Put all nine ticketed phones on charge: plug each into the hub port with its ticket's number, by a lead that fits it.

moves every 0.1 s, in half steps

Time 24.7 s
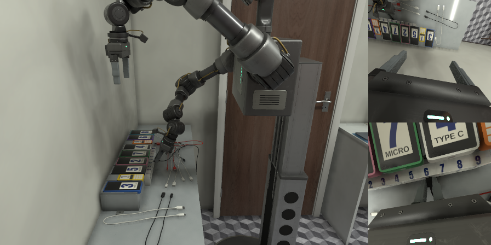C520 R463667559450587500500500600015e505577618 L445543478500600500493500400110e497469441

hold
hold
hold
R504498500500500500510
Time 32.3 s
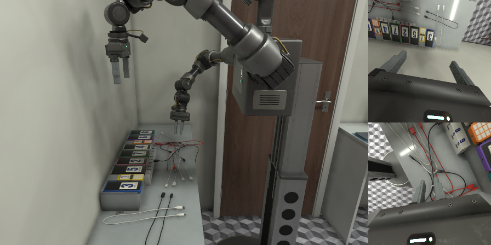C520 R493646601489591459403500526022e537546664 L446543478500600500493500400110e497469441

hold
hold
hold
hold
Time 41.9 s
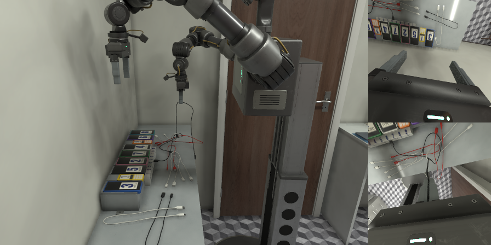C520 R498600604500600500499500600002e523510655 L446543478500600500493500400110e497468441

hold
hold
hold
hold
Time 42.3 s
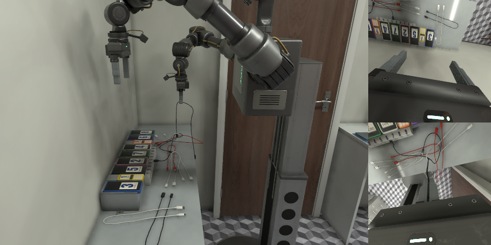C520 R498600604500600500499500600002e523510655 L445543478500600500493500400110e497468441

hold
hold
hold
hold
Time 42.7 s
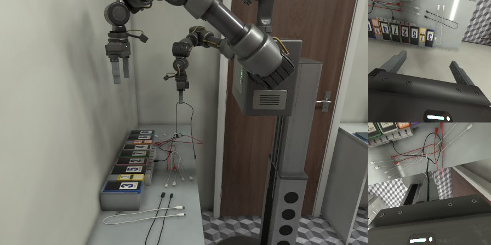C520 R498600604500600500499500600002e523510655 L445543478500600500493500400110e497468441

hold
hold
hold
hold
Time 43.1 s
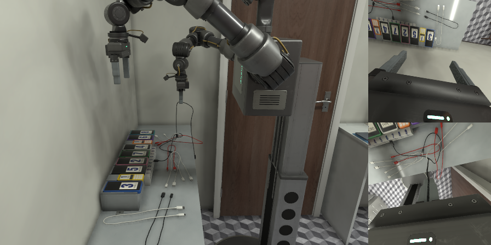C520 R498600604500600500499500600002e523510655 L445543478500600500493500400110e497468441

hold
hold
hold
hold
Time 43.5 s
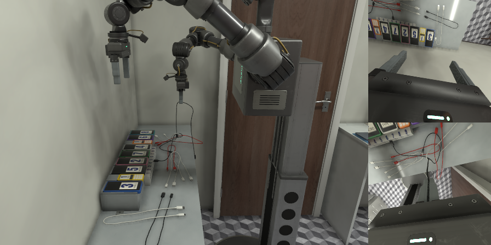C520 R498600604500600500499500600002e523510655 L445543478500600500493500400110e497468441

hold
hold
hold
hold
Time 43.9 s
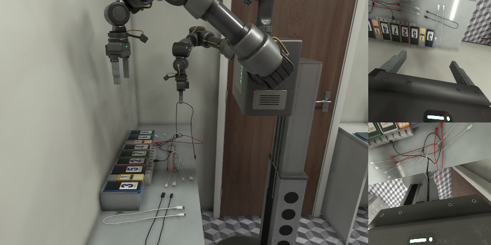C520 R498600604500600500499500600002e523510655 L445543478500600500493500400110e497468441

hold
hold
hold
R494478496500504500500e498474490
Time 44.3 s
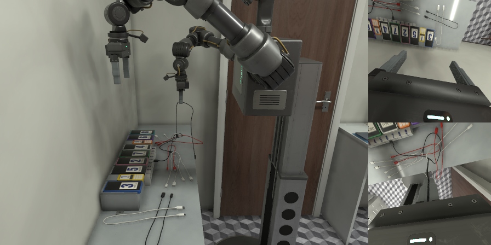C520 R498600604500600500500500600002e523510655 L445543478500600500493500400110e497468441

R490458492500510500500e501452486
R486446489500512500500e503450484
R488446489500510498500
R488446489500510498500
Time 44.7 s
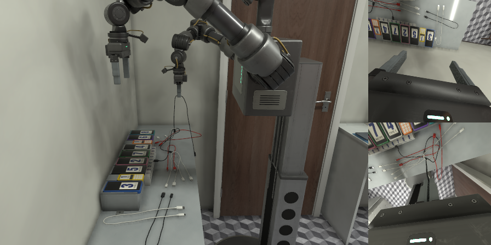C520 R495589602500600500507500600002e523500652 L446543478500600500493500400110e497468441

R486448489500512500500
R486446491500512500500e507454484
R486448491500512500500e509446480
R488448491500514500500e511452482
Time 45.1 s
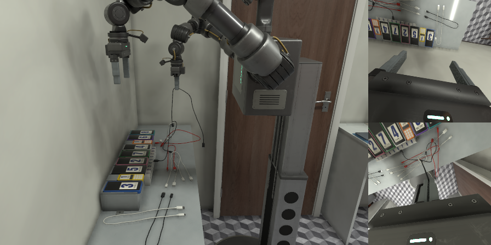C520 R492578600500600500517500599002e525491649 L445543478500600500493500400110e497468441

R488452491500516500500
R490460494500514500500
R494472498500510500500
R496484500
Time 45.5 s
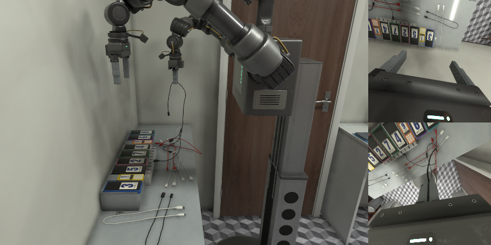C520 R490570599500600500525500597002e526486647 L446543478500600500493500400110e497468441

R498494500500502500500
hold
hold
hold
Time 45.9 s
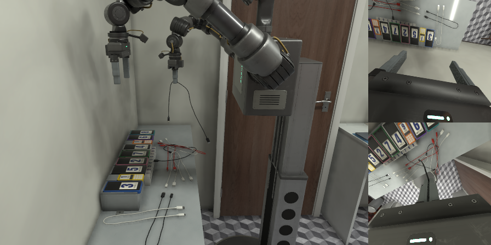C520 R490570599500600500526500597002e526486646 L446543478500600500493500400110e497468441

hold
hold
hold
hold
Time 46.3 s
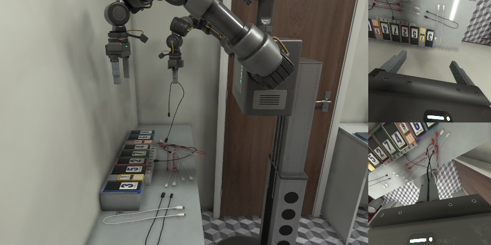C520 R490570599500600500526500597002e526486646 L445543478500600500493500400110e497468441

hold
hold
hold
hold
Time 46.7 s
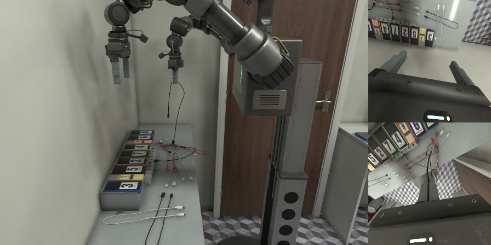C520 R490570599500600500526500597002e526486646 L446543478500600500493500400110e497468441

hold
hold
hold
hold
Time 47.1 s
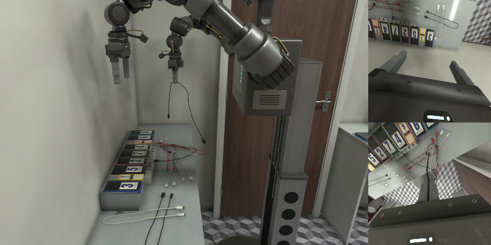C520 R490570599500600500526500597002e526486646 L446543478500600500493500400110e497468441

hold
hold
hold
hold
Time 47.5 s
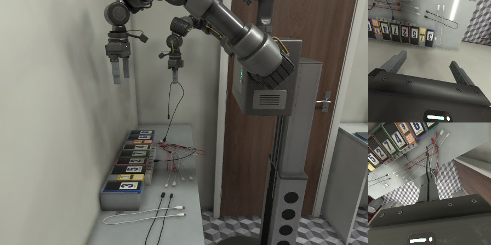C520 R490570599500600500526500597002e526486646 L445543478500600500493500400110e497468441

hold
hold
hold
hold
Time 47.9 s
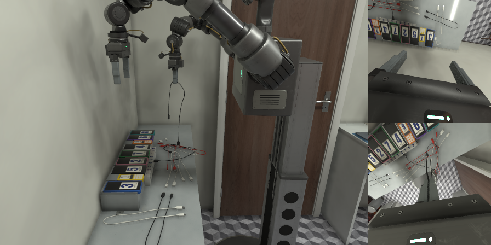C520 R490570599500600500526500597002e526486646 L446543478500600500493500400110e497468441

hold
hold
hold
hold
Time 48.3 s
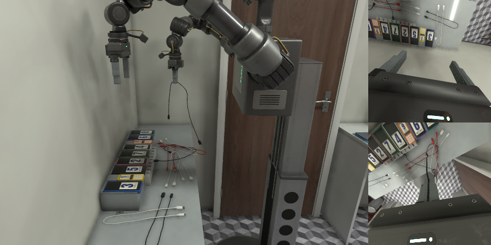C520 R490570599500600500526500597002e526486646 L446543478500600500493500400110e497468441

hold
hold
hold
hold
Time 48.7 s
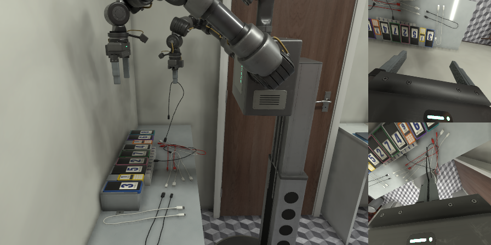C520 R490570599500600500526500597002e526486646 L445543478500600500493500400110e497468441

hold
hold
hold
hold
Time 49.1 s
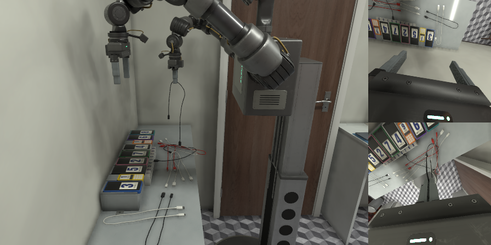C520 R490570599500600500526500597002e526486646 L446543478500600500493500400110e497468441

hold
hold
hold
hold
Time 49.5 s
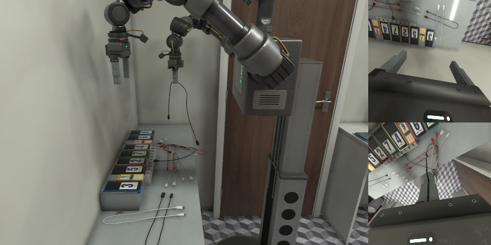C520 R490570599500600500526500597002e526486646 L446543478500600500493500400110e497468441

hold
hold
hold
hold
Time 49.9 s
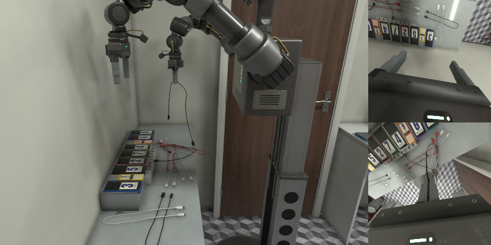C520 R490570599500600500526500597002e526486646 L446543478500600500493500400110e497468441

hold
hold
hold
hold
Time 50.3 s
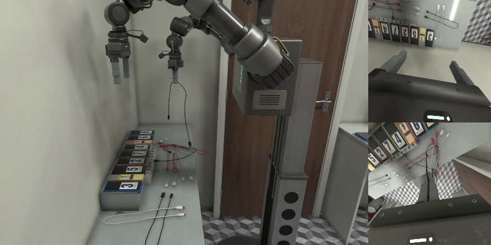C520 R490570599500600500526500597002e526486646 L446543478500600500493500400110e497468441

hold
hold
hold
hold
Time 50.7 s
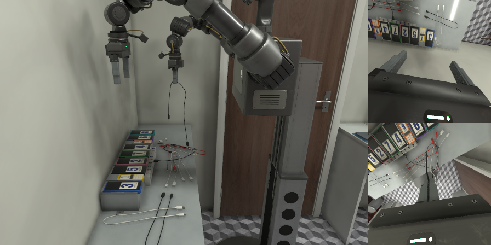C520 R490570599500600500526500597002e526486646 L446543478500600500493500400110e497468441

hold
hold
hold
hold
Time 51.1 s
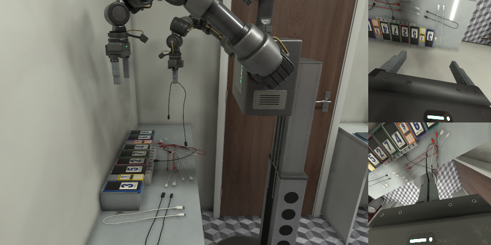C520 R490570599500600500526500597002e526486646 L446543478500600500493500400110e497468441

hold
hold
hold
hold
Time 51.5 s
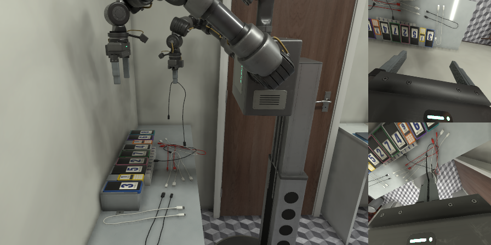C520 R490570599500600500526500597002e526486646 L445543478500600500493500400110e497468441

hold
hold
hold
hold
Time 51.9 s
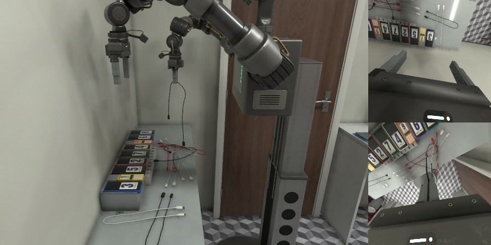C520 R490570599500600500526500597002e526486646 L446543478500600500493500400110e497468441

hold
hold
hold
hold
